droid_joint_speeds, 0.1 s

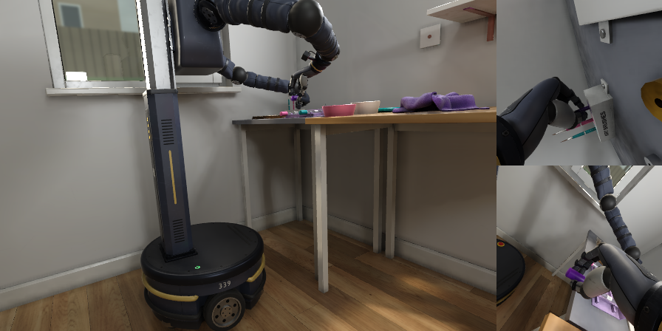R joints 47 60 -62 104 122 -63 -77, 409 -158 869, -6 32 -95, -19 93 33, 14, tips 15 30 124, 24 59 126, 6 59 125, -10 43 55, -22 42 51. L joints 61 16 -75 47 -10 -67 24, 756 312 842, 17 89 -42, -98 19 -1, 0, tips 15 -36 125, 16 -57 126, 7 -45 62, -10 -42 56, -22 -42 51. Torso joints 673. Base. Camera -304 -1181 807, 41 89 -17, 90 -43 -6

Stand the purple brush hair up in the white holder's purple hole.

[0.00, 0.00, 0.00, 0.00, 0.00, 0.00, 0.00, 1.00, 0.000, 0.000, 0.000, 0.000, 0.000, 0.000, 0.000, 0.000, 0.000, 0.000, 0.000, 0.000, 0.000, 0.000, 0.000, 0.00, 0.00, 0.00, 0.00, 0.00, 0.00, 0.00, 0.96, -0.001, 0.016, 0.001, -0.005, -0.017, 0.000, 0.000, 0.000, 0.000, 0.000, 0.000, 0.000, 0.000, 0.000, 0.000, 0.000, 0.000, 0.000, 0.00]
